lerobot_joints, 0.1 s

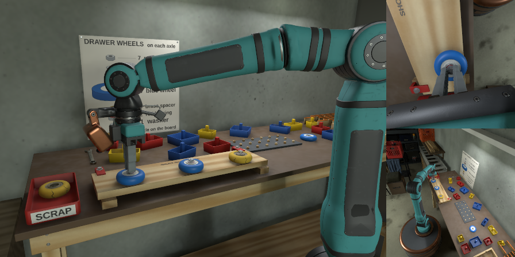R joints -48 -3 105 0 78 -38, 436 415 83, 0 0 -100, -100 8 0, 12. Base. Camera -185 670 345, 78 -58 -24, -59 -80 1
{"j1.pos": -47.9, "j2.pos": -3.2, "j3.pos": 105.1, "j4.pos": 0.1, "j5.pos": 78.1, "j6.pos": -37.8, "grip.pos": 11, "forward.pos": 0.0, "left.pos": 0.0, "turn_left.pos": 0.0}

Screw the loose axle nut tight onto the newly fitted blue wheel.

{"j1.pos": -47.9, "j2.pos": -3.2, "j3.pos": 105.1, "j4.pos": 0.1, "j5.pos": 78.1, "j6.pos": -2.8, "grip.pos": 0, "forward.pos": 0.0, "left.pos": -0.1, "turn_left.pos": 0.0}
